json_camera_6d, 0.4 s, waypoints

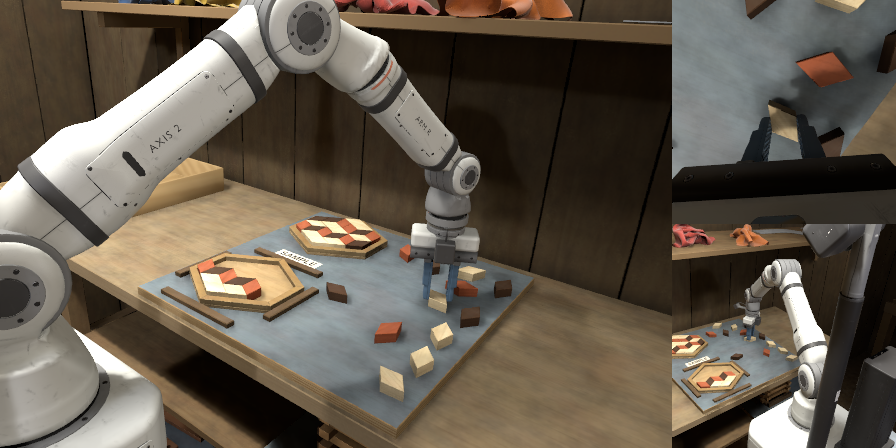R 182 122 927, -3 93 37, 99 8 -13, 29. Base. Camera 495, 4 -93 -37
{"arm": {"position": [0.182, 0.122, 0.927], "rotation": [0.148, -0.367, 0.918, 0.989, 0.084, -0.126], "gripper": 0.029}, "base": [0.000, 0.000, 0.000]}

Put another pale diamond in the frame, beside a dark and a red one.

{"arm": {"position": [0.168, 0.090, 0.917], "rotation": [0.148, -0.370, 0.917, 0.988, 0.091, -0.123], "gripper": 0.000}, "base": [0.000, 0.000, 0.000]}
